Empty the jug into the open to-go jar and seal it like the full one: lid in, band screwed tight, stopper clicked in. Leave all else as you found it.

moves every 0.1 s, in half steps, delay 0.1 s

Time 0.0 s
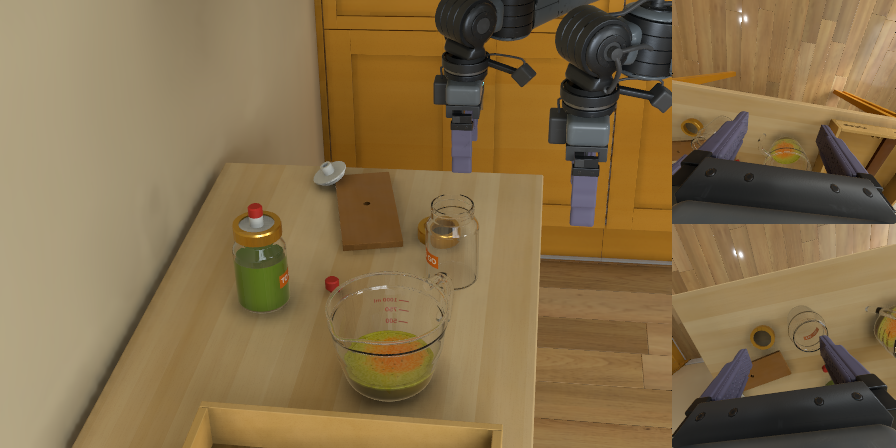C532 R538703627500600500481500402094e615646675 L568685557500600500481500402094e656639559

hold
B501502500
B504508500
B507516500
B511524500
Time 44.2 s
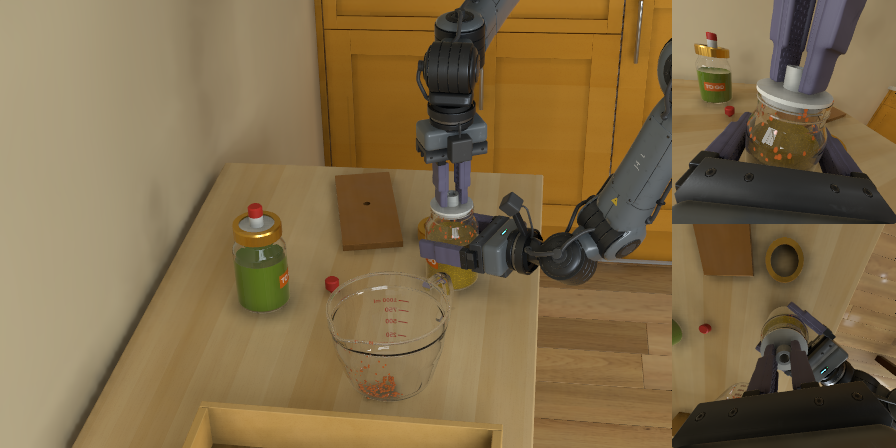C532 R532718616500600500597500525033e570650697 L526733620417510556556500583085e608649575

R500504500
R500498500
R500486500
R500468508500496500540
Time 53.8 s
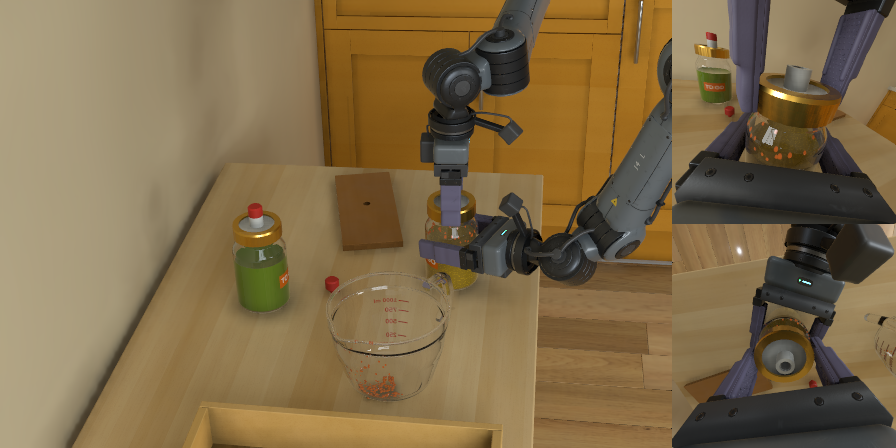C532 R532721616500600501468501405073e576650684 L526733620418510556556500583085e608649576

R498506499498606501500
R498506499498606501500e537488461
R498506499498606501500e523494486
R498506499498604501500e516496496
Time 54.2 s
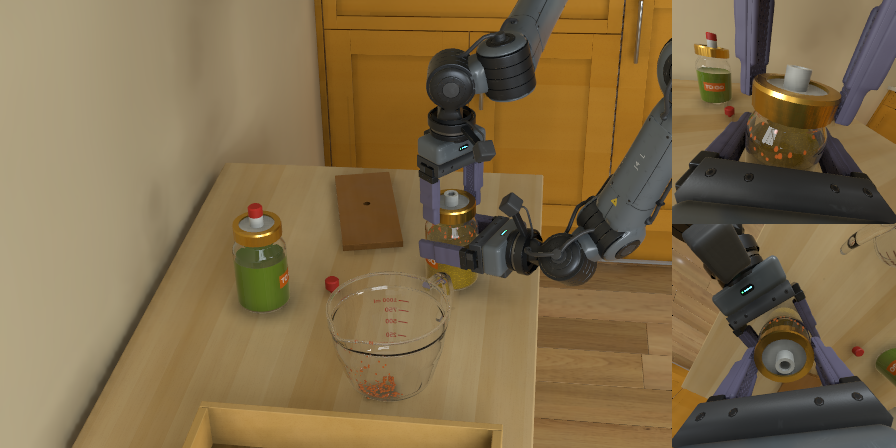C532 R532721616501600501410501457073e581648676 L526733620418510556556500583085e608649575

R498506499499604502500e511498499
R498506499499604502500e511498499
R498506499499606502500e509498498
R498506499499606502500e511498499
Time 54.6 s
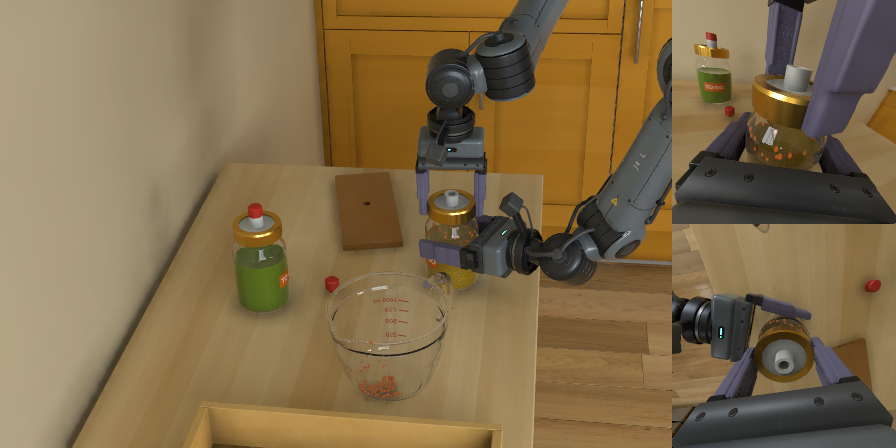C532 R532721616501600500406501534073e581648677 L526733620418510556556500583085e608649576

R500506500499604502500e509498498
R500506500499600502500e508498500
R500506500499582502500e506498500
R500506500500562500500e503498497
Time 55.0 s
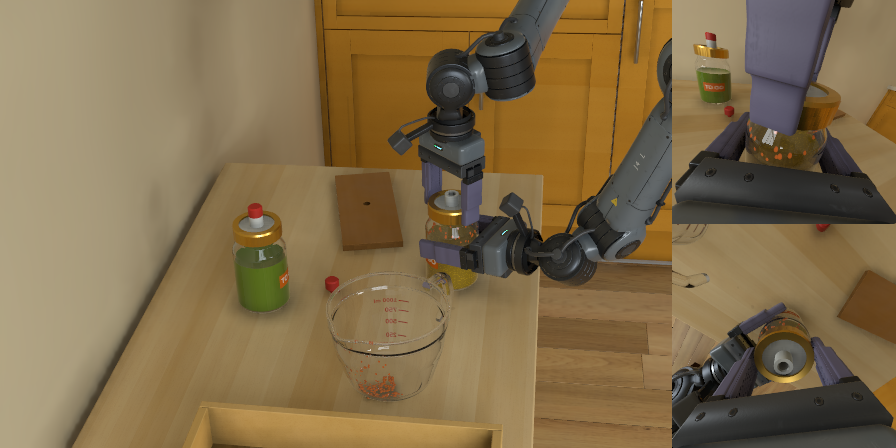C532 R532721616500600500451500587074e581648678 L527733620419510558558500581085e608649574

R502506501501538498500
hold
hold
R508506502500508500522 L498500499500494500510
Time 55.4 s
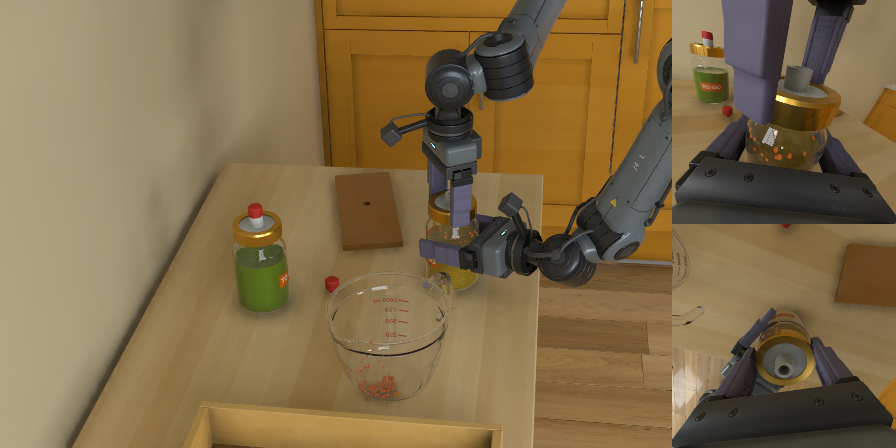C532 R531721616499600500469500595072e581648677 L527733620419510558558500581085e608649575

hold
hold
hold
hold
